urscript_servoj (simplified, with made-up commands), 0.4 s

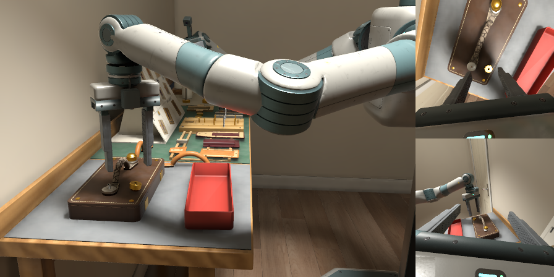R joints 56 29 -34 94 -74 51 -24, 711 -15 283, 24 97 -7, 93 -25 -26, 128. L joints 79 43 -63 75 -104 106 152, 708 385 105, 1 0 -100, -84 -55 -1, 70. Torso joints 610. Base. Camera 456 1162 398, 11 -95 -29, -99 -11 0
right: servoj([0.9754, 0.4990, -0.5992, 1.6386, -1.2981, 0.8967, -0.4183])
right: rq_move(0)
left: servoj([1.3836, 0.7490, -1.0945, 1.3119, -1.8107, 1.8567, 2.6460])
left: rq_move(115)
set_torso([0.610])
set_base([0.000, 0.000, 0.0000])

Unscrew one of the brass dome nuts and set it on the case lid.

right: servoj([0.9728, 0.4993, -0.5987, 1.6391, -1.2977, 0.8962, -0.4206])
left: servoj([1.4123, 0.7454, -1.2459, 1.6009, -2.0174, 1.8838, 2.5994])
left: rq_move(183)
set_torso([0.611])
set_base([0.000, 0.000, 0.0002])
